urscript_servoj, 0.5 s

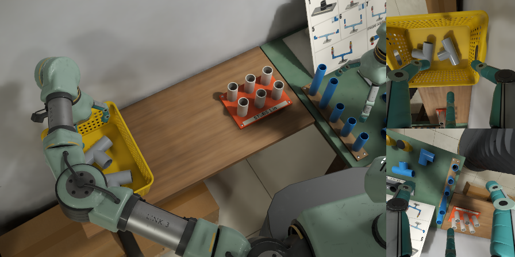R joints 101 46 -82 121 -118 124 124, 402 -198 240, 0 0 -100, 0 100 0, 142, tips 0 -82 147, 71 41 147, -71 41 147. L joints 107 58 -108 64 135 -110 -101, 535 521 188, 0 -1 -100, 77 63 0, 90, tips 0 53 146, 46 -26 147, -46 -27 147. Torso joints 341. Base. Camera -80 363 1223, 45 -10 -89, -27 -96 -3
servoj([1.7682, 0.8019, -1.4257, 2.1176, -2.0564, 2.1643, 2.1670]) # right
rq_move(0) # right
set_thumb([0.000, -0.082, 0.147]) # right
set_index([0.071, 0.041, 0.147]) # right
set_middle([-0.071, 0.041, 0.147]) # right
servoj([1.8598, 1.0145, -1.8784, 1.1085, 2.3612, -1.9261, -1.7583]) # left
rq_move(93) # left
set_thumb([0.000, 0.053, 0.146]) # left
set_index([0.046, -0.026, 0.147]) # left
set_middle([-0.046, -0.027, 0.147]) # left
set_torso([0.341])
set_base([0.000, 0.000, 0.0000])

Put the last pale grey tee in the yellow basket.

servoj([1.8872, 1.0047, -1.8858, 1.0942, 2.3894, -1.9646, -1.7444]) # left
rq_move(94) # left
set_index([0.047, -0.026, 0.146]) # left
set_middle([-0.045, -0.026, 0.147]) # left
set_base([0.000, 0.000, 0.0005])
